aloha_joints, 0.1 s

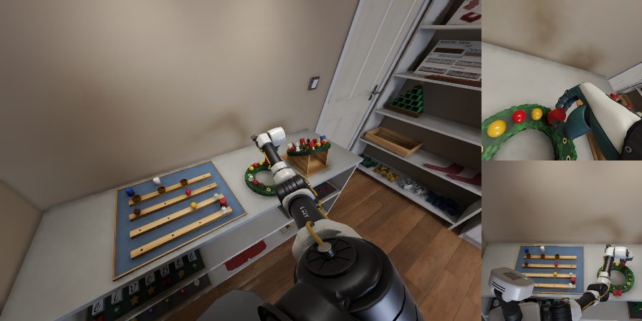R joints 42 42 48 16 -62 24, 517 -682 909, 0 0 -100, 67 -74 0, 22, tips 15 27 124, 24 64 125, 6 64 125, -10 43 56, -22 42 51. Torso joints 359. Base. Camera 71 -64 1473, 58 -52 -63, -66 -75 2
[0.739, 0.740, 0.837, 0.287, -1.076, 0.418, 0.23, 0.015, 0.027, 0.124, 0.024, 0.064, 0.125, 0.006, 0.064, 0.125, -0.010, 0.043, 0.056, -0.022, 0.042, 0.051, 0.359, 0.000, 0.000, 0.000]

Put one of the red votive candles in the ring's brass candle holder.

[0.727, 0.732, 0.845, 0.263, -1.069, 0.429, 0.08, 0.015, 0.042, 0.120, 0.023, 0.056, 0.123, 0.006, 0.057, 0.123, -0.011, 0.043, 0.056, -0.022, 0.042, 0.051, 0.359, 0.000, 0.000, 0.000]
